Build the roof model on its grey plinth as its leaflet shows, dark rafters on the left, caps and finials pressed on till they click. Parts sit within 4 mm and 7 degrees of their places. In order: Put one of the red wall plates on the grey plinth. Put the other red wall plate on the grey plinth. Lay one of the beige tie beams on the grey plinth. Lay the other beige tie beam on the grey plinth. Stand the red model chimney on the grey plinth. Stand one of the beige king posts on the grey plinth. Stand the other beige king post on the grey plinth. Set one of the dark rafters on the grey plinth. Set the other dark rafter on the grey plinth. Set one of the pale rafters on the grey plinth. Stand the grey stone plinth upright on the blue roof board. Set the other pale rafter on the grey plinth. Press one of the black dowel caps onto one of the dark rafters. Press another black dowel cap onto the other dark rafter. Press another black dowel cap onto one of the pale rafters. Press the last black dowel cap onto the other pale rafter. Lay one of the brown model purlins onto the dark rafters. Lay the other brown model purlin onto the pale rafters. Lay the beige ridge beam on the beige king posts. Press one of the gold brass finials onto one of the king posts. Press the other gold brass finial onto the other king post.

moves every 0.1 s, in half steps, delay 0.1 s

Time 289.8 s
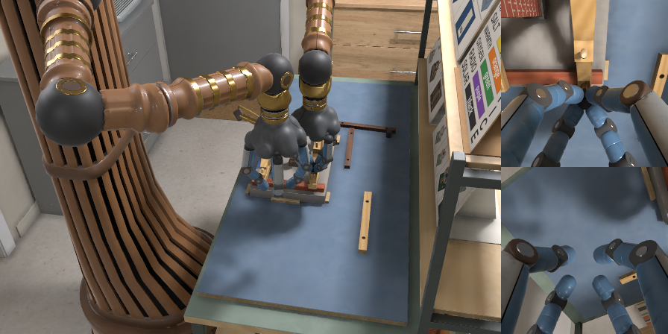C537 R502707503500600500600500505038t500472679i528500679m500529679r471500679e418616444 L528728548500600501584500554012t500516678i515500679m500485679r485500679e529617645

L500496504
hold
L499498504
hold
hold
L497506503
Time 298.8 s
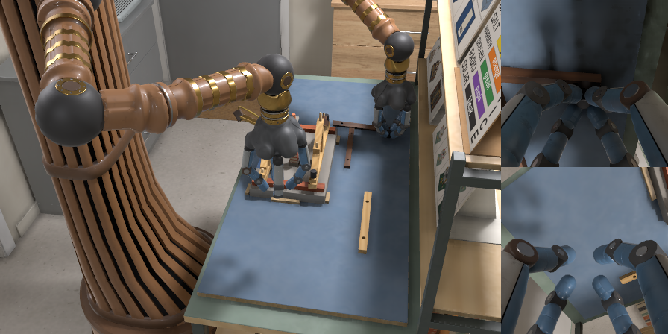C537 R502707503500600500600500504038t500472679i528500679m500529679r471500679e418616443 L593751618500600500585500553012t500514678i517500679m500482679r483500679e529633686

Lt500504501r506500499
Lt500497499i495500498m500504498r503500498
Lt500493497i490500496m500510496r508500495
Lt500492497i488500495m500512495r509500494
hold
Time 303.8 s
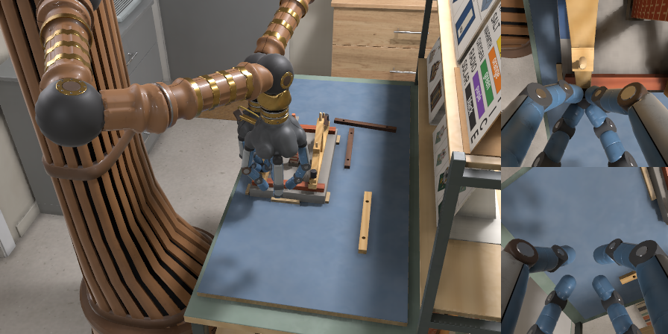C537 R502707503500600500600500505038t500472679i528500679m500529679r471500679e419616444 L494733557499600500584501554011t500515679i516500679m499484679r485500679e529618645

Lt499493496
Lt499493497
Lt499495497i491500495m501508495r505500497
Lt500498499i497500498m500503498r502500499
Lt500501500i501500500m500499500r499500500
Lt500501500i501500500m500499500r499500500
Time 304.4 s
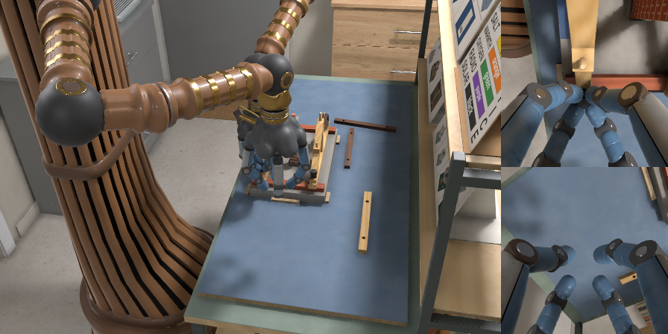C537 R502707503500600500600500505038t500472679i528500679m500529679r471500679e419616444 L494733557499600499584501554012t500515679i517500679m499484679r485500679e529618645

Lt500502500i502500500m500498500r498500500
Lt500502500i502500500m500498500r497500500
Lt500503500i503500500m500497500
Lt500502500i502500500m500498500
L499496502
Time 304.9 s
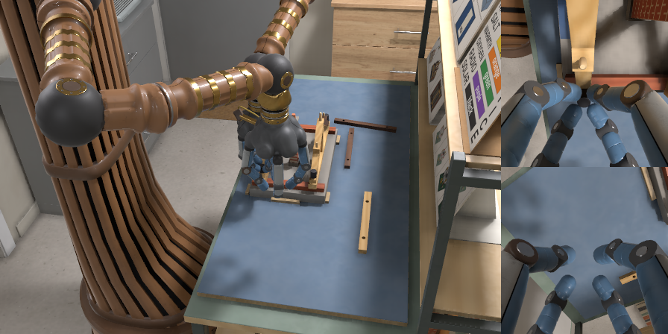C537 R502707503500600500600500505038t500472679i528500679m500529679r471500679e419616444 L494733556499600499584501554019t500519679i519500679m499481679r482500679e529618645

L499490502
L497482503
L497482503i499500500m501500500
L499488502m501501500
L499494502
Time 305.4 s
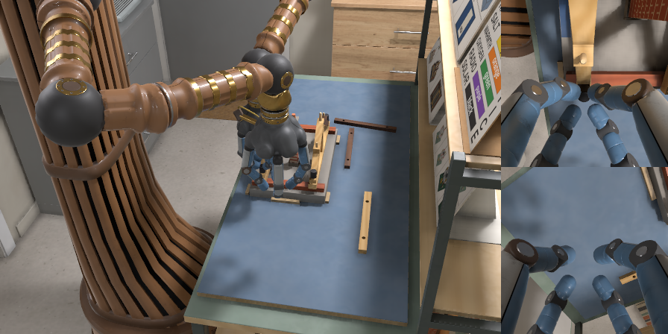C537 R502707503500600500600500505038t500472679i528500679m500529679r471500679e419616444 L494729556500600499584501554020t500519679i520500680m500480679r481500679e530616645

hold
hold
Lt500494500i494500500m500506500r506500500
hold
Lt500494499i493500499m500506499r506500499
Lt500494499i493500499m500507499r507500499
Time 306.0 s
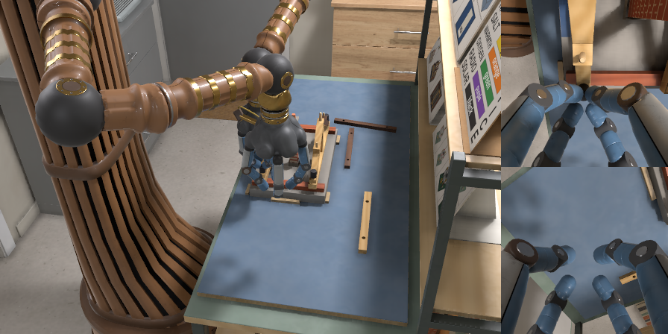C537 R502707503500600500600500505038t500472679i528500679m500529679r471500679e419616444 L494729556500600499584501554008t500514679i514500680m500486679r486500679e530616645

Lt500495500i494500500m500506500r506500500
Lt500495500i494500500m500506500
Lt500494500i493500499m500507499r507500499
Lt500494497i491500495m500509495r509500495
L499500504t500493496i489500495m500510495r510500495
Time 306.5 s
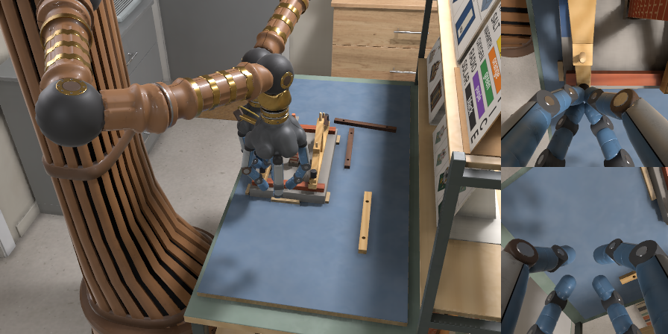C537 R502707503500600500600500505038t500472679i528500679m500529679r471500679e419616444 L494729556499600499584501554003t500511681i512500682m500489681r488500681e530616645

L497506503t500493497i491500496m500509496r509500496
L497510503t500492496i490500495m500510495r510500495e497504490
L499512502
L499514502t500490495i485500494m500514493r514500493
L499518502t500491496i488500494m500512494r512500494
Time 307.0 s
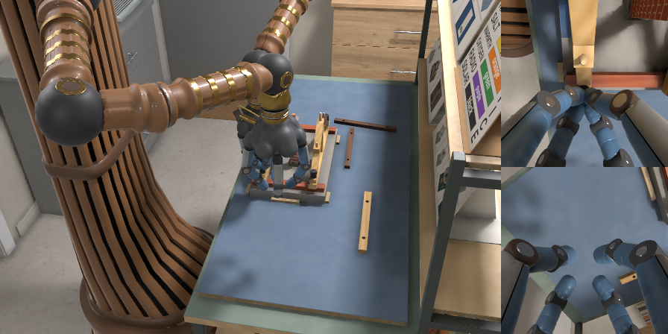C537 R502707503500600500600500505038t500472679i528500679m500529679r471500679e419616444 L494731556499600500584501554002t500510681i511500681m500489681r489500681e530617644

L499520502t500490495i487500493m500513493r513500493
Lt500492496i489500494m500511494r512500494
Li490500494r511500494
Lt500491496i488500494m500512494r512500494
Lt500491495i488500493m500512493r513500493
Lt500489494i483500494m500516493r516500493
Lt500490495i485500495m500514495r515500494
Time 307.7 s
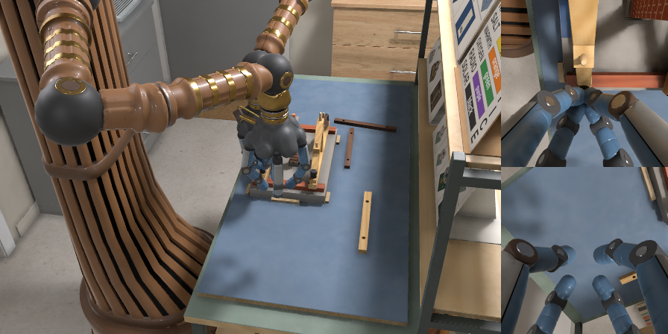C537 R502707503500600500600500505038t500472679i528500679m500529679r471500679e419617444 L494731556499600500584501554001t500510681i511500681m500489681r489500682e529617644

L501500503t500493496i491500495m500509495r510500495
L501466503m500508495r508500495
L509428510t500495497i494500495m500506495r506500495e508450518
L526396522t500504498i503500497m500497497r497500497e512426537
L545392538t500514498i513500497m500487497r487500497e512430560
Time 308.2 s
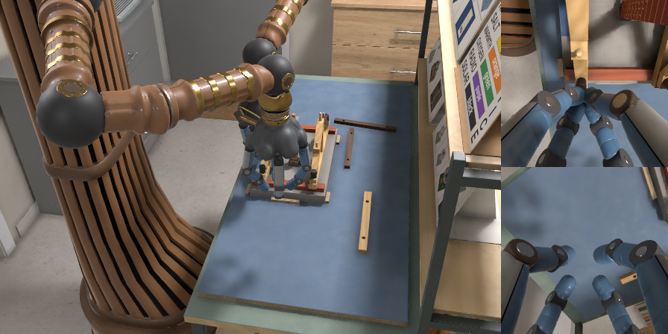C537 R502707503500600500600500504038t500472679i528500679m500529679r471500679e419617443 L497717558500600499584501554004t500511681i512500681m500488681r488500681e531607649

L564402552t500517500i517500498m500483498r484500498e509438572
L581426562t500513500e507454584
L595450572502498501500e503466589
L604470575t500502499i503500500e499478587
L606486576m500499500e497490582
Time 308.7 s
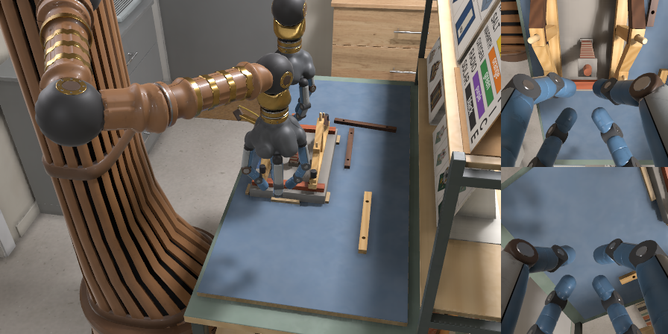C537 R502707503500600500600500505038t500472679i528500679m500529679r471500679e418617444 L520700575500600499584501554036t500528679i528500679m500472679r473500679e532595673

L603500577e495502575
L603512577e494510566
L598530575e495522554
L591552570501498498500e496534539
L578576559e498552529
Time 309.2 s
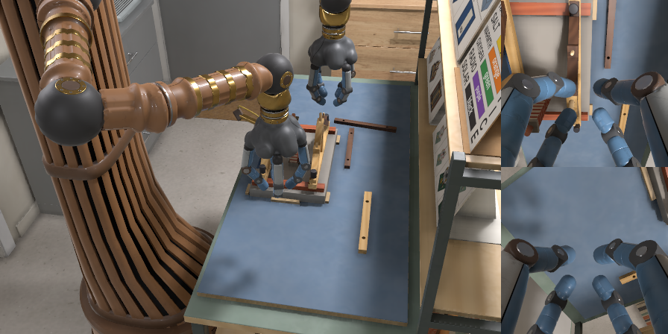C537 R502707503500600500600500505038t500472679i528500679m500529679r471500679e418616444 L545704593499600500584501554037t500528679i528500679m500472679r472500679e531596689

L563596547e502564511
L548606537e500568500
L533610527e500574489
L519592518e499562487
L505568508e499544487
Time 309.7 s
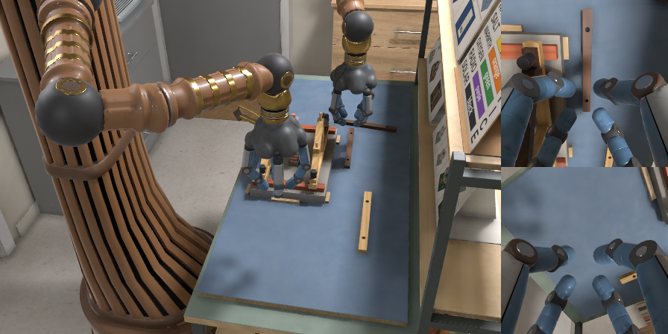C537 R502707503500600500600500505038t500472679i528500679m500529679r471500679e418616443 L560733604498600500584501555037t500528679i528500679m500472679r472500679e530615692

L499540502
L497514501
hold
hold
L500516500
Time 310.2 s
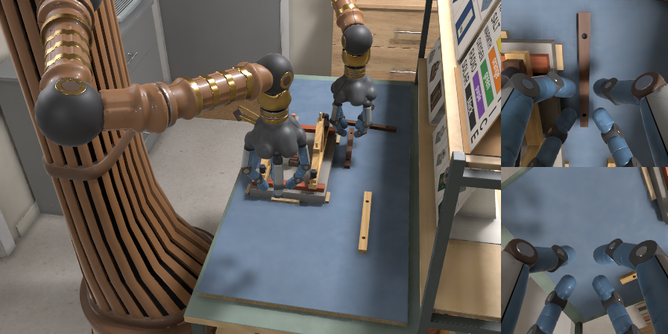C537 R502707503500600500600500505038t500472679i528500679m500529679r471500679e418617443 L560738604500600500584500555037t500528679i528500679m500472679r472500679e530618691

L502536501
L502548501
L502550501
L499542502e498524482
L497528503e499514485
